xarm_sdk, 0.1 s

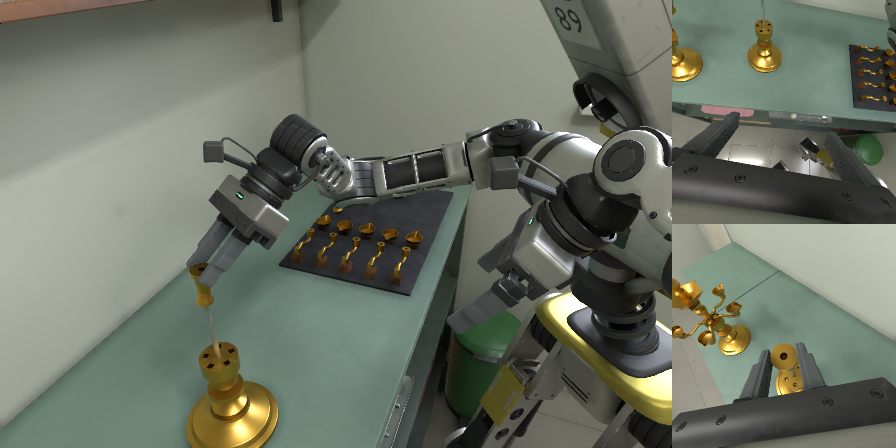R 604 -140 309, 73 20 -65, 27 -96 2, 31. L 313 47 326, 37 -44 -82, -76 -65 0, 110. Base. Camera 593 382 665, -27 -81 -52, -94 34 -3
right.set_servo_cartesian([603.9, -139.5, 308.9, 178.2, -49.5, 17.3])
right.set_gripper_position(242)
left.set_servo_cartesian([313.4, 46.8, 326.2, -179.7, -35.1, -49.9])
left.set_gripper_position(850)
base.move(0.0, 0.0, 0.0)

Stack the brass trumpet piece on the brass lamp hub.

right.set_servo_cartesian([603.2, -140.9, 306.0, 178.7, -48.9, 17.1])
right.set_gripper_position(161)
left.set_servo_cartesian([313.3, 46.7, 326.7, -179.7, -35.1, -49.9])
base.move(-0.1, 0.0, 0.0)
